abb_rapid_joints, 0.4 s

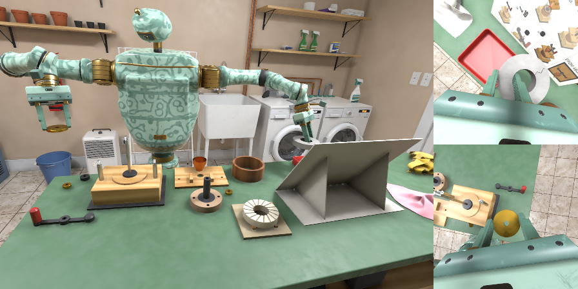R joints 116 79 -97 130 -118 82 3, 450 -293 247, 45 21 -87, 44 -90 1, 53. L joints 95 108 -92 103 95 -75 -122, 355 660 160, 34 27 -90, 62 -79 0, 32. Torso joints 312. Base. Camera 1195 81 493, -90 18 -39, 17 98 6
T_ROB_R: MoveAbsJ [115.6,79.3,-96.7,130.2,-117.5,82.0,3.3], vmax, fine, tool0;
T_ROB_R: g_MoveTo 52.9;
T_ROB_L: MoveAbsJ [95.4,108.4,-92.4,102.8,95.5,-74.8,-122.4], vmax, fine, tool0;
T_ROB_L: g_MoveTo 32.2;
Set_torso [311.9];
Set_base [0.0,0.0,0.0];

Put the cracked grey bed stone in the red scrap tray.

T_ROB_R: MoveAbsJ [115.5,79.4,-96.7,130.2,-117.5,82.0,3.2], vmax, fine, tool0;
T_ROB_R: g_MoveTo 43.1;
T_ROB_L: MoveAbsJ [93.6,104.0,-100.0,82.0,99.7,-60.2,-141.9], vmax, fine, tool0;
T_ROB_L: g_MoveTo 0.0;
